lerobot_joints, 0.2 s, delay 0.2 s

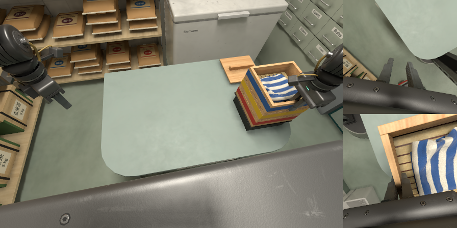R joints 124 82 -132 125 -81 0 42, 340 -502 198, 0 0 -100, 100 -1 0, 10. L joints 115 41 -117 121 -71 11 118, 460 280 261, 0 -1 -100, -76 -64 0, 31. Torso joints 809. Camera 115 -13 687, 48 -9 -87, -18 -98 0
{"right_j1.pos": 124.2, "right_j2.pos": 81.6, "right_j3.pos": -131.7, "right_j4.pos": 124.6, "right_j5.pos": -80.6, "right_j6.pos": -0.5, "right_j7.pos": 41.7, "right_grip.pos": 9, "left_j1.pos": 115.0, "left_j2.pos": 40.6, "left_j3.pos": -117.0, "left_j4.pos": 120.6, "left_j5.pos": -71.2, "left_j6.pos": 11.0, "left_j7.pos": 117.6, "left_grip.pos": 28, "t1.pos": 809.0}

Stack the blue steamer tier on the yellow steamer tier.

{"right_j1.pos": 123.7, "right_j2.pos": 81.9, "right_j3.pos": -131.7, "right_j4.pos": 124.5, "right_j5.pos": -80.0, "right_j6.pos": -1.2, "right_j7.pos": 41.3, "right_grip.pos": 0, "left_j1.pos": 115.0, "left_j2.pos": 40.5, "left_j3.pos": -117.0, "left_j4.pos": 120.5, "left_j5.pos": -71.2, "left_j6.pos": 11.0, "left_j7.pos": 117.5, "left_grip.pos": 28, "t1.pos": 809.1}
